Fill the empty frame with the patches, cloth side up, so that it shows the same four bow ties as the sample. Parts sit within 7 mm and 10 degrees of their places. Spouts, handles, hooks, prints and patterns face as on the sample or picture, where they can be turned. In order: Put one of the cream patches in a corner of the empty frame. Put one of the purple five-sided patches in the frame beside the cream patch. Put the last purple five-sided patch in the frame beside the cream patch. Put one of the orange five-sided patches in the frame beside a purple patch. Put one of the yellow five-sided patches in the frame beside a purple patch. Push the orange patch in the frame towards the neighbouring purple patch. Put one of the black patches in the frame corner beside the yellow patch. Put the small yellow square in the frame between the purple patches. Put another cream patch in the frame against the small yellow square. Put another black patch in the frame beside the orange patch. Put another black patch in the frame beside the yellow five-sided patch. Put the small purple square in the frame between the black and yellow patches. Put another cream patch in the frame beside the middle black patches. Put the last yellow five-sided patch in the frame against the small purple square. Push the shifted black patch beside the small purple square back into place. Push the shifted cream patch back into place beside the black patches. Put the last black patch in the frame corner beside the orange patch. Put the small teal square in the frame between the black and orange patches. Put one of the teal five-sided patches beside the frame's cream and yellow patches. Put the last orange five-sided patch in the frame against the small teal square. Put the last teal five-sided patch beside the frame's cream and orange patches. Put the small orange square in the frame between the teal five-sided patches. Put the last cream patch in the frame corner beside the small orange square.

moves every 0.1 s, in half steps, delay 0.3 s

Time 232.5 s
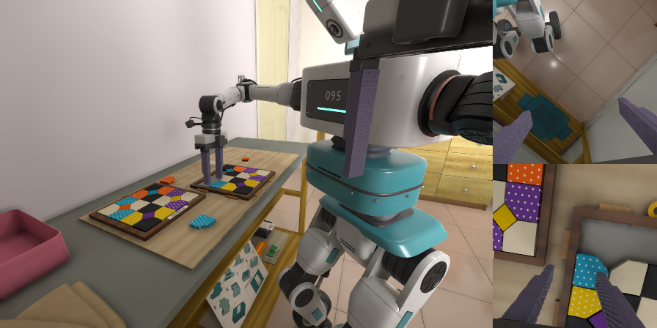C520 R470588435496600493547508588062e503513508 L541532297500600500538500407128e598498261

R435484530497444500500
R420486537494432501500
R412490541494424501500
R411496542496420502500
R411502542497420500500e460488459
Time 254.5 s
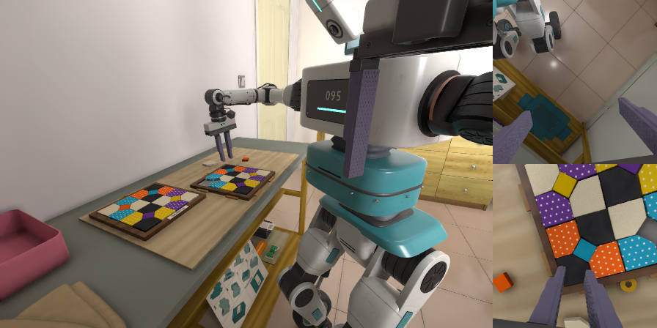C520 R483583490515599507411516457029e538521524 L541532297500600500538500408128e598498261

R544514583504558491500e554464504 Le500500500
R540516572502552494500e542474500
R529518552501538496500
R517518534501524496500
R508512516501512498500
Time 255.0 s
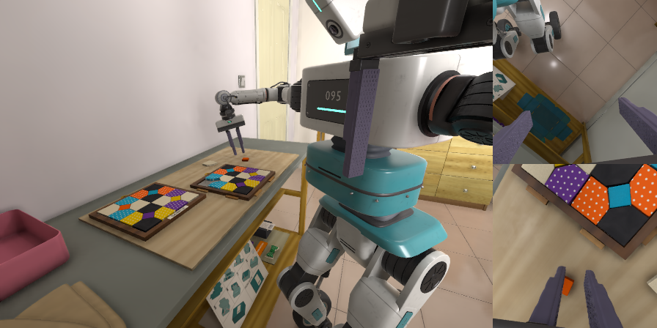C520 R495585510525597498403525508029e553516526 L541532297500600500538500407128e598498261

hold
hold
hold
R498510499
R498520499498498499500
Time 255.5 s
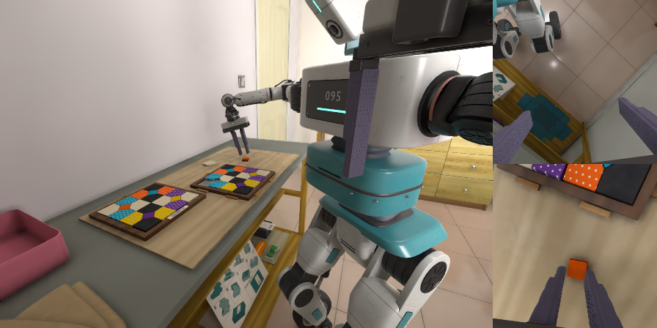C520 R499588517526596494407527524029e556515526 L541532297500600500538500408128e598498261

R498526499
R498528499
R498524499
R500520500
R500514500
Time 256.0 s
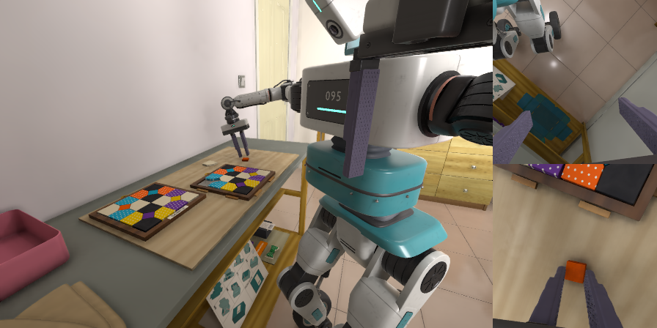C520 R498593516527596493407527523029e554515526 L541532297500600500538500407128e598498261

R500510500500500500480
hold
hold
hold
hold
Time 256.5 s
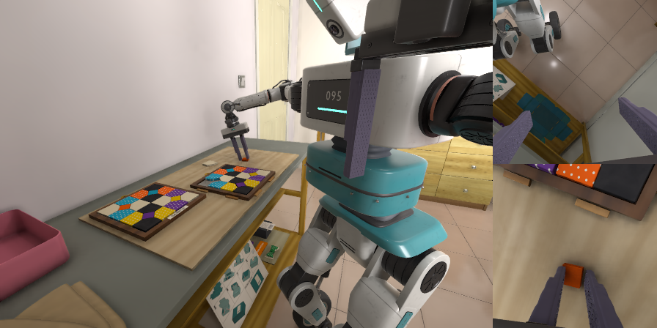C520 R498595516527596493407528523029e553515526 L541532297500600500538500407128e598498261

hold
R498514503500500503495
R498504503500500503504
R496488499
R491464489500498503500e504508501
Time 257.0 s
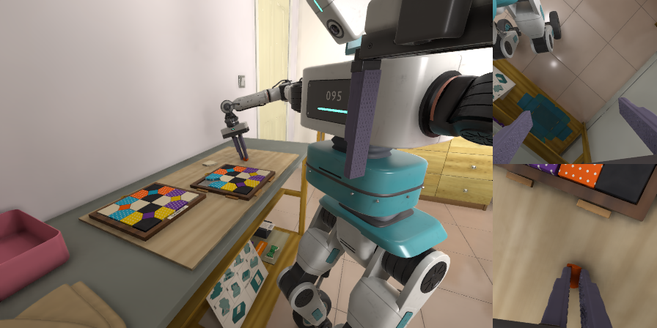C520 R499595516528596493407529523013e553515526 L541533297500600500538500407128e598498261

R486444471500494500500
R475448448500488497500
R466462427499482494500
R458480411499480492500
R453494403499478492500
